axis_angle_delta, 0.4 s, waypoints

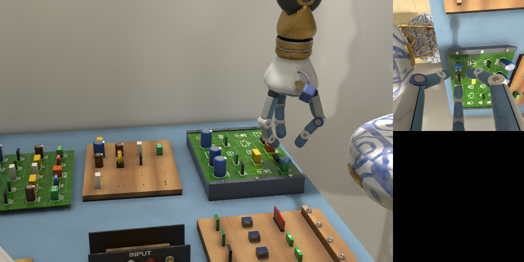R 350 6 92, 1 -5 -100, 87 -49 3, 34, tips 0 -25 146, 22 12 146, -22 12 146. Base. Camera 604 848 455, -11 -92 -38, -99 11 1

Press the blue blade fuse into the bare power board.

position: -0.2 1.5 -0.5; rotation: -1.00 -0.02 0.07 25.7; gripper: 3.0; thumb: 0.0 0.2 0.0; index: -0.3 -0.1 0.0; middle: 0.3 -0.1 0.0
base: 0.0 0.0 0.0
